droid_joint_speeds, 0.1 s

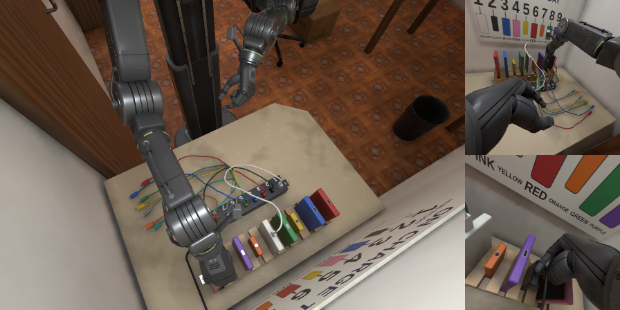R joints 39 21 -8 59 23 -65 15, 653 -330 139, -4 19 -98, 96 -28 -10, 0, tips 0 40 98, 17 30 95, 6 36 60, -8 34 54, -18 33 49. L joints 2 14 -51 128 12 -64 67, 311 -114 205, -19 -72 -66, -98 17 10, 11, tips 13 -23 105, 13 -56 105, 6 -36 62, -9 -34 56, -18 -33 50. Torso joints 935. Base. Camera 671 -340 759, -35 25 -90, 57 82 1

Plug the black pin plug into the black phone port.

[0.00, 0.00, 0.00, 0.01, 0.00, 0.00, 0.00, 0.63, 0.023, -0.034, 0.012, 0.004, 0.064, 0.002, 0.000, 0.000, 0.000, 0.000, -0.004, 0.013, 0.000, 0.000, 0.000, 0.00, 0.00, 0.00, 0.00, 0.00, 0.00, 0.00, 0.87, 0.000, 0.000, 0.000, 0.000, 0.000, 0.000, 0.000, 0.000, 0.000, 0.000, 0.000, 0.000, 0.000, 0.000, 0.000, 0.000, 0.000, 0.000, 0.00]
